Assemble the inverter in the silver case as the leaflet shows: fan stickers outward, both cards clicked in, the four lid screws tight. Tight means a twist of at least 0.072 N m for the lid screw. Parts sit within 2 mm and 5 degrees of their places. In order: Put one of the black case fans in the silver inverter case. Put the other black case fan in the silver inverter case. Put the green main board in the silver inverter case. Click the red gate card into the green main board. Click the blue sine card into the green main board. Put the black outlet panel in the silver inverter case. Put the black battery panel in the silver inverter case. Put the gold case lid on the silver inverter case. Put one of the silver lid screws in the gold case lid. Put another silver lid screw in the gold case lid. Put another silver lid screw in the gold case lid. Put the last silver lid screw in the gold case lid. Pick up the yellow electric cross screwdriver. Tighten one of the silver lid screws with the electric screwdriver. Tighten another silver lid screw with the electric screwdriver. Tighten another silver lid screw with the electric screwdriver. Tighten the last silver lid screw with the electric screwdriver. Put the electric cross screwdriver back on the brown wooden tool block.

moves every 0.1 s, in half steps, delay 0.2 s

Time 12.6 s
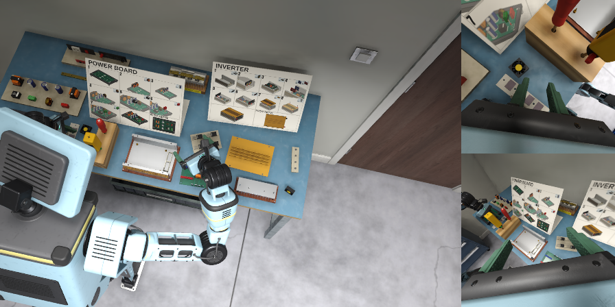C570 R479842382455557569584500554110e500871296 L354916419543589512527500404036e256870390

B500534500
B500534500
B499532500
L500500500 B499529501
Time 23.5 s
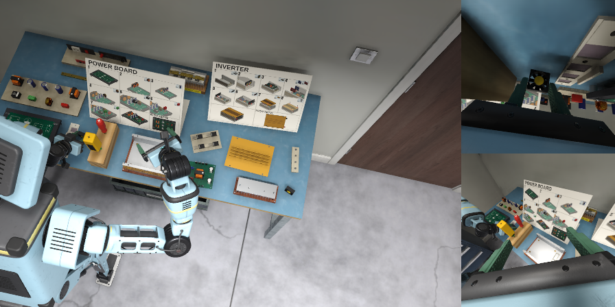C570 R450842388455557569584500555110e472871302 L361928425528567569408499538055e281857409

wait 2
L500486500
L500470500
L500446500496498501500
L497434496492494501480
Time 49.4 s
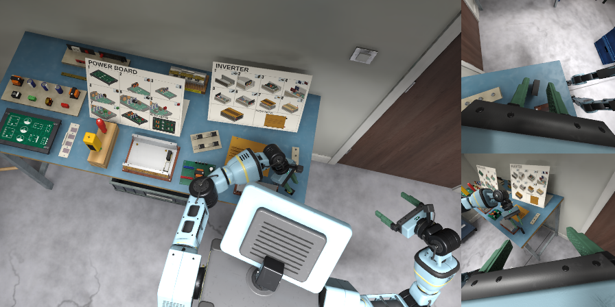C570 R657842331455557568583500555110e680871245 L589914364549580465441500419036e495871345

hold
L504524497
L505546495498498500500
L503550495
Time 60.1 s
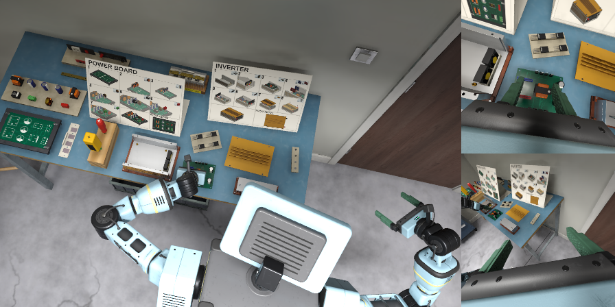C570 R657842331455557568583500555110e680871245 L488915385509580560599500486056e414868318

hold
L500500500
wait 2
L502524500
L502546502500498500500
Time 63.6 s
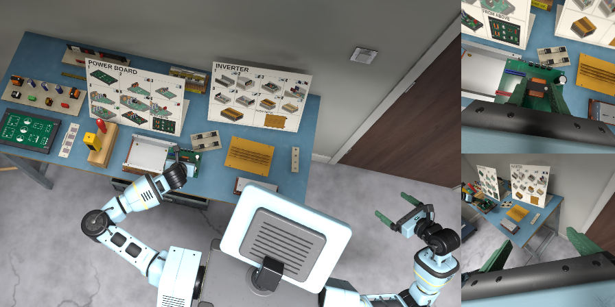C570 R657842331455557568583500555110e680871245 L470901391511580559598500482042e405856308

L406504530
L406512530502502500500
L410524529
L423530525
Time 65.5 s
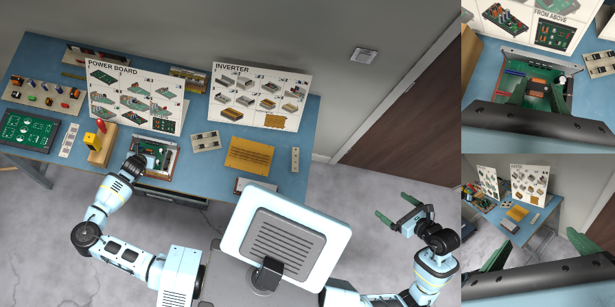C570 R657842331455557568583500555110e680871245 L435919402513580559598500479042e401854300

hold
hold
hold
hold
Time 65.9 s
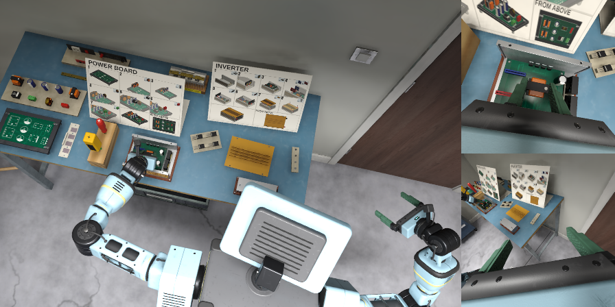C570 R657842331455557568583500555110e680871245 L435921402513580559598500479042e401854301

hold
L500504498
L500510498
L500514500
L500512500
L502506500
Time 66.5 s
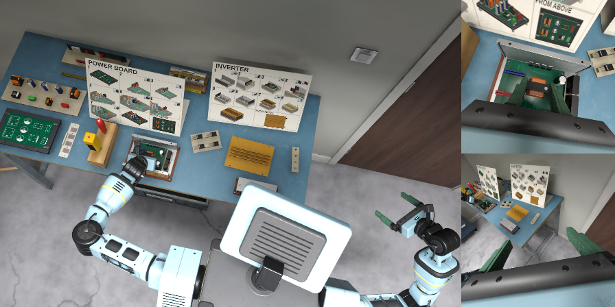C570 R657842331455557568583500555110e680871245 L435923401513580559598500479042e401854301

hold
hold
hold
hold
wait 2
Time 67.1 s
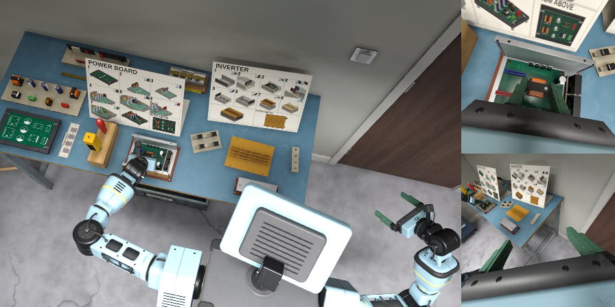C570 R657842331455557568583500555110e680871245 L435924401512580559598500479042e401855301

L500504500500502500514
L500504500500502500507
hold
hold
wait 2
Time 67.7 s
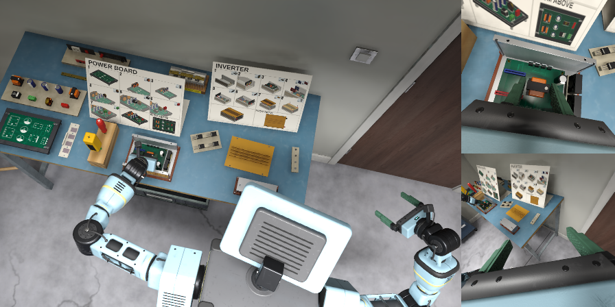C570 R657842331455557568583500555110e680871245 L435924401513580559598500478049e401855301

L500480500
L500458500
L499434494
L496416487
L494406475
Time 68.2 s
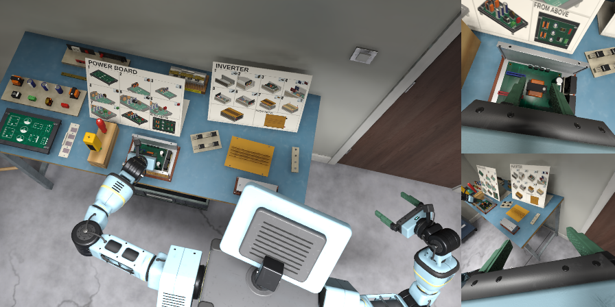C570 R657842331455557568583500555110e680871245 L435916401513580559598500479049e400852299

L494402465
L493404461
L491404461
L492404463
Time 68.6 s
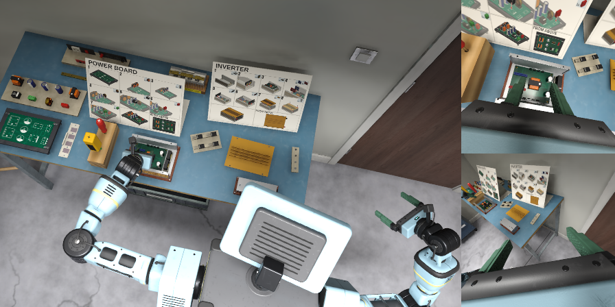C570 R657842331455557568583500555110e680871245 L434895394513579559598500479049e397844290

L492408463
L493420469498500500500
L496440476
L498468486
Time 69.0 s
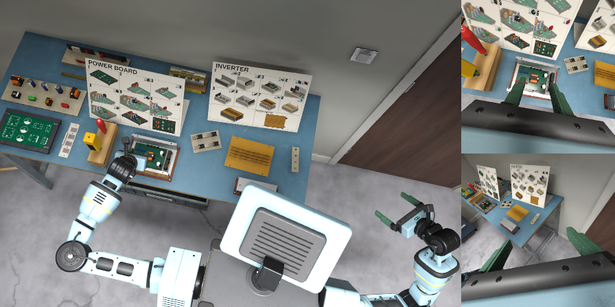C570 R657842331455557568583500555110e680871245 L432875386513580559598500479049e395838283

L499490496
hold
hold
hold
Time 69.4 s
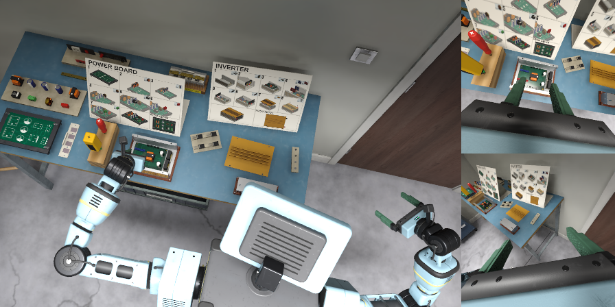C570 R657842331455557568583500555110e680871245 L432870384513580559598500479049e395837281

B500501500
B500503499
B501505498
B501507498
B501509498
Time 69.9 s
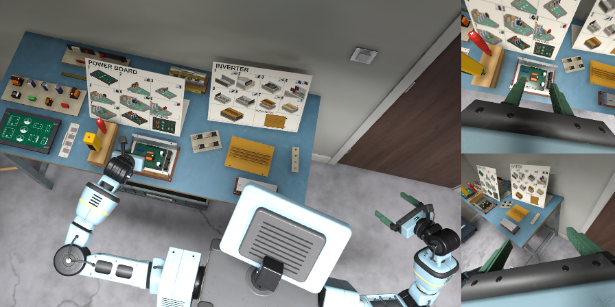C570 R656842331455557569583500555110e679871245 L431870385513580559598500478049e394837282

B501511497
B501512496
B502514495
B502516495
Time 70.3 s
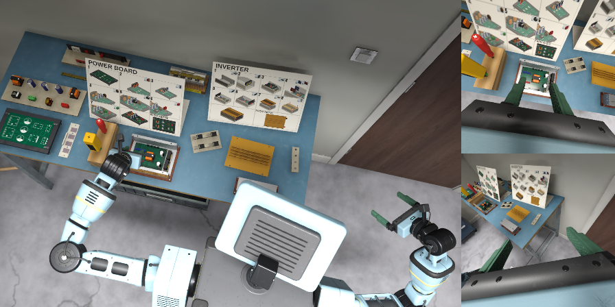C570 R653842331455557569584500554110e674871245 L428870387514580559597500478049e390837285

B502518495
B502520494
B503522493
B503523493
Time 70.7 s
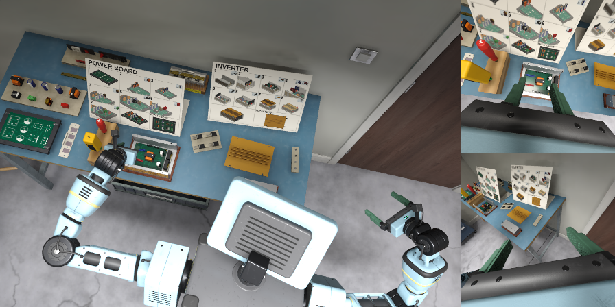C570 R647842332457557570585500553110e667871245 L423870391514580558597500476049e383837290

B503525493
B503527492
B503528492
B503529491
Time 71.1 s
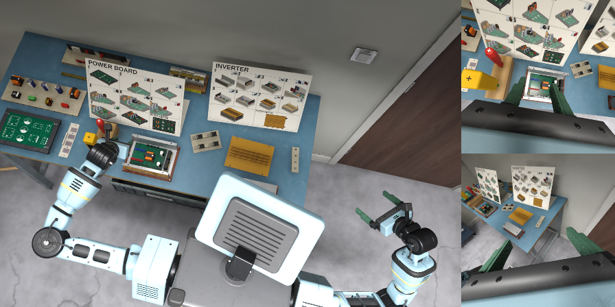C570 R638842333458557571586500551110e656871246 L416870398516580558597500474049e374837297

B504531491
B504532490
B504533490
B504534490
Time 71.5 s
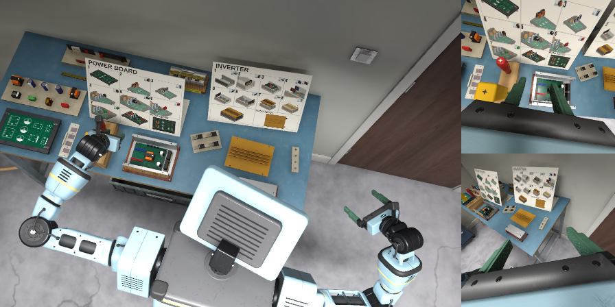C570 R628842334460557572587500549110e644871247 L408870405517580558596500471049e363837305

B504536490
B504537489
B505537489
B505537489
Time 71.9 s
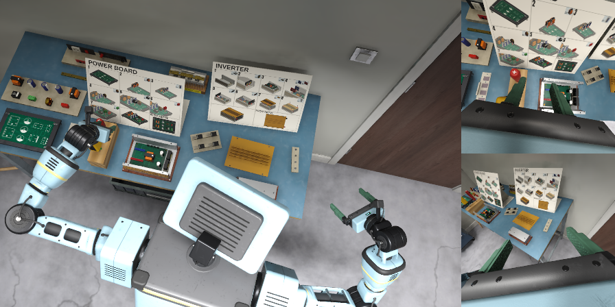C570 R616842336462557573589500546110e629871248 L398870414519580557595500468049e350837316

B505538488
B504538488
B504539488
B505539488
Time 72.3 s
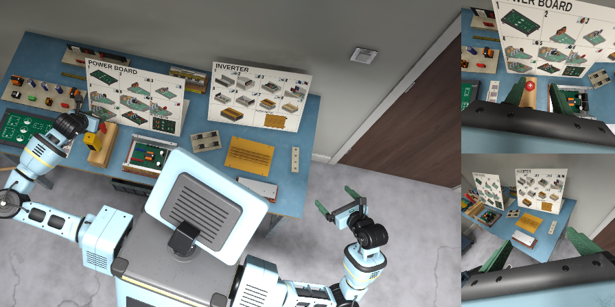C570 R601842339465557575591500542110e613871250 L387870426522580556593500464049e337837328

B505540488
B505540488
B505540488
B505540488
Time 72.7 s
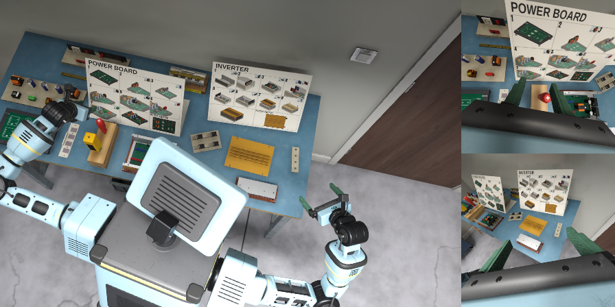C570 R588842342468557576592500539110e596871253 L377870437524580555592500461049e323837341

B505541488
B505540488
B505540488
B505539488
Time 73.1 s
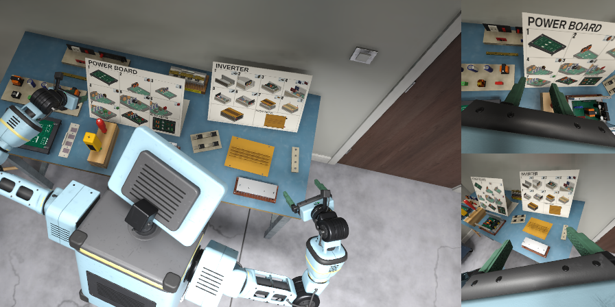C570 R575842346471557577594500535110e580871257 L367870448526580554590500457049e310837355

B504538489
B504538489
B504538489
B505536489
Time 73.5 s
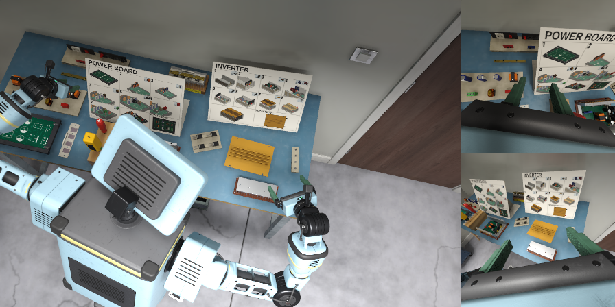C570 R564842349473557578595500532110e564871261 L359870458527580554589500455049e298837368

B505535489
B504535489
B504534490
B504532491
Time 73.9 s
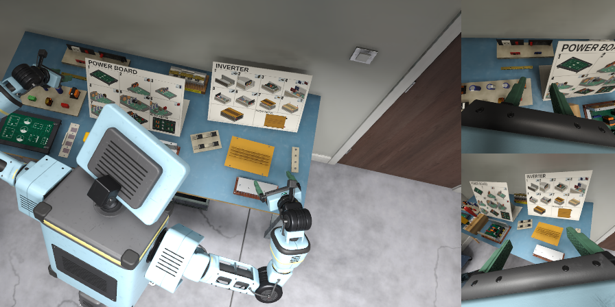C570 R551842354476557579596500529110e549871265 L351870470529580552587500451049e287837381

B504532491
B503530491
B503528491
B503527491
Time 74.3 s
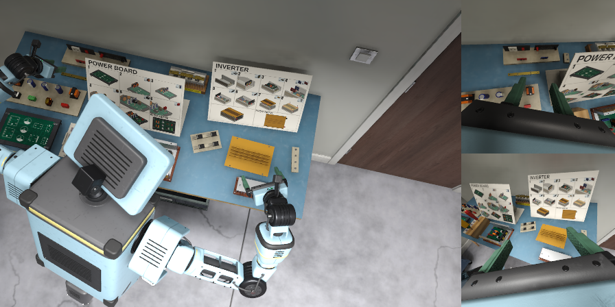C570 R542842358478557579596500526110e537871269 L345870479531580552586500449049e278837393

B503526492
B503525493
B503523494
B503521494
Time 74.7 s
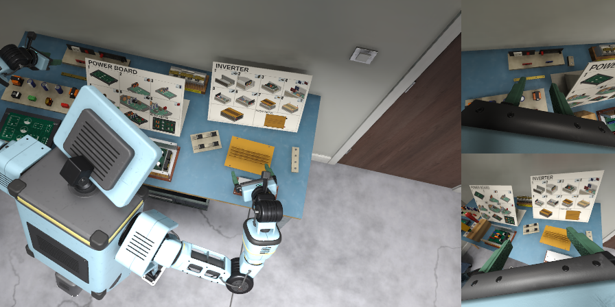C570 R533842361480557580597500524110e526871272 L339870487532580551585500447049e270837402

B502519494
B502517494
B502515495
B501514496
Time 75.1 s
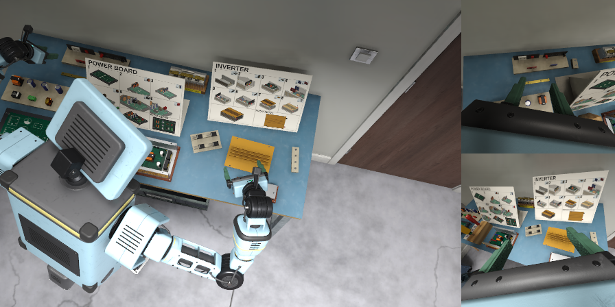C570 R527842364482557580598500522110e518871275 L335870494533580550584500445049e265837410

B501512497
B501510497
B501508498
B501506498
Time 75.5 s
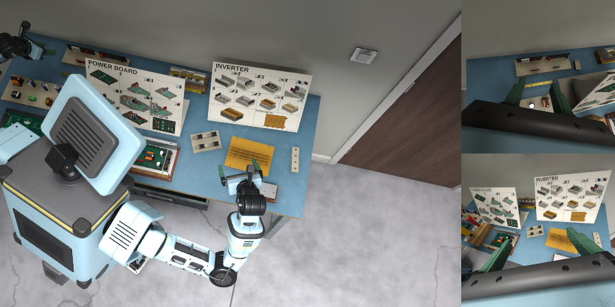C570 R523842365483557580598500521110e514871277 L333870497533580550583500445049e262837415

B501504499
hold
hold
hold
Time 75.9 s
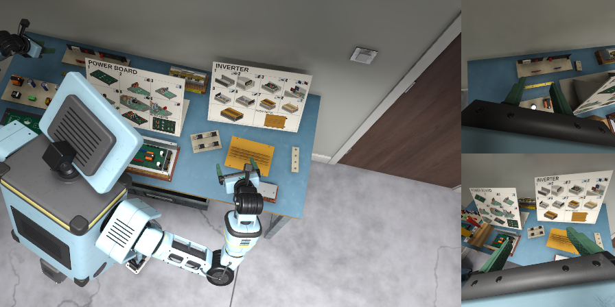C570 R522842366483557580598500521110e512871278 L332870499534580550583500444049e260837416

L515500518495512505471
L527502538490526510500
L534504547488532512500
L534504545488532512500
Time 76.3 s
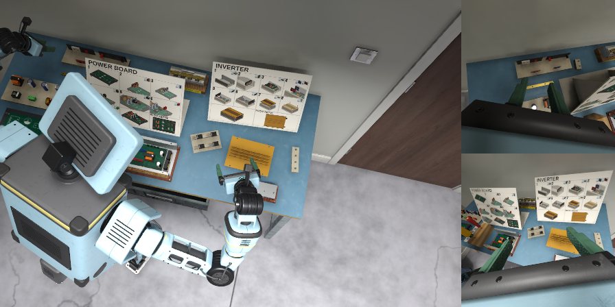C570 R522842366483557580598500521110e512871278 L335870502535583543577500437026e265841423

L531508539490532512500
L526516534490530514500
L518532523492530515500
L513548514492532515500
